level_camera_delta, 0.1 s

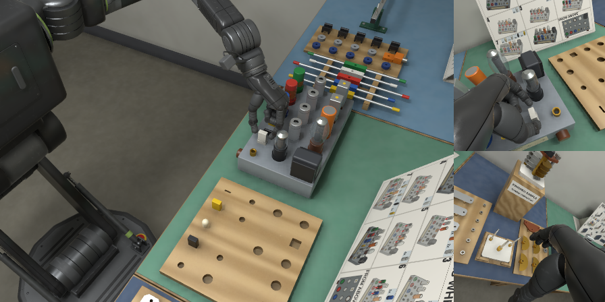R -328 559 101, 0 100 0, 72 0 -70, 96, tips 15 -12 123, 21 106 124, 4 106 125, -13 107 122, -28 104 102. L 84 727 666, -16 93 -32, -89 1 46, 15, tips 15 -26 124, 15 -69 125, 6 -43 73, -10 -41 65, -22 -40 58. Base. Camera 807, 0 77 64, 100 1 0

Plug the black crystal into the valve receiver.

R500500500 L498484502500500500501t500500500i500501500m500499501r500500501l500500500
